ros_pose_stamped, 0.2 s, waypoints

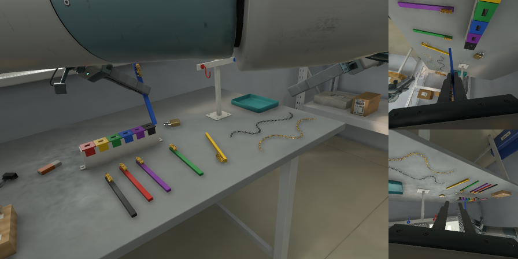R 498 191 181, 22 83 -50, -90 37 22, 26. L 528 596 195, 47 -65 -60, 64 72 -27, 7. Camera -113 369 369, 90 13 -42, 10 -99 -9
right_pose: {position: {x: 0.4981, y: 0.1909, z: 0.1805}, orientation: {x: -0.436, y: 0.750, z: 0.351, w: 0.353}}
right_gripper: {position: 0.0256}
left_pose: {position: {x: 0.5283, y: 0.5960, z: 0.1948}, orientation: {x: 0.260, y: 0.856, z: -0.268, w: 0.357}}
left_gripper: {position: 0.0067}

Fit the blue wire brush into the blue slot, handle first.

left_pose: {position: {x: 0.5219, y: 0.6532, z: 0.1984}, orientation: {x: 0.343, y: 0.834, z: -0.209, w: 0.378}}
left_gripper: {position: 0.0000}
